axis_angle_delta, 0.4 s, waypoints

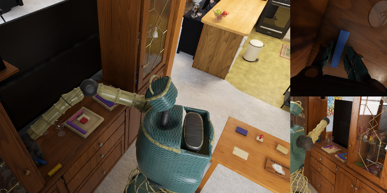R 838 195 929, 0 -1 -100, -18 -98 1, 42. Base. Camera 100 822 2307, 7 -71 -70, -98 -17 8

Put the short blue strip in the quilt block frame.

position: 0.0 0.0 0.0; gripper: 1.7
base: 0.0 0.0 0.0
